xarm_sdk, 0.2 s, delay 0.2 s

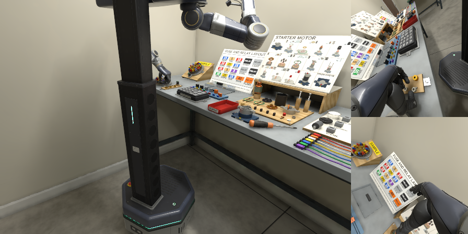R 462 -373 1237, 0 0 -100, 100 0 0, 96, tips 15 -12 123, 21 106 124, 4 106 125, -13 107 122, -28 104 102. L 376 155 890, 0 1 -100, 4 100 1, 11, tips 18 -29 106, 18 -65 108, 6 -44 74, -10 -40 66, -21 -39 60. Base. Camera -862 -655 1267, 79 46 -40, 50 -87 -1
right.set_servo_cartesian([462.4, -372.6, 1236.5, -179.9, -0.1, 90.0])
right.set_gripper_position(850)
right.move_thumb(15.0, -12.0, 123.1)
right.move_index(21.1, 105.6, 124.2)
right.move_middle(3.9, 106.3, 125.3)
right.move_ring(-12.5, 106.7, 121.6)
right.move_little(-28.1, 104.4, 102.2)
left.set_servo_cartesian([376.2, 154.9, 890.1, 179.7, 0.1, 177.5])
left.set_gripper_position(96)
left.move_thumb(17.8, -28.6, 106.2)
left.move_index(18.0, -65.4, 108.2)
left.move_middle(6.3, -43.6, 74.0)
left.move_ring(-9.8, -40.3, 66.0)
left.move_little(-21.4, -38.8, 59.6)
base.move(0.0, 0.0, 0.0)

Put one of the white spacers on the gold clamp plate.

right.set_servo_cartesian([462.2, -372.6, 1236.6, -179.9, -0.1, 90.0])
left.set_servo_cartesian([376.7, 155.1, 874.7, 180.2, 0.1, 177.5])
left.set_gripper_position(101)
left.move_thumb(17.8, -28.5, 106.9)
left.move_index(18.0, -65.9, 107.6)
left.move_middle(6.3, -43.9, 73.8)
left.move_ring(-9.8, -40.4, 65.5)
left.move_little(-21.2, -38.8, 59.7)
base.move(-0.1, 0.1, 0.0)
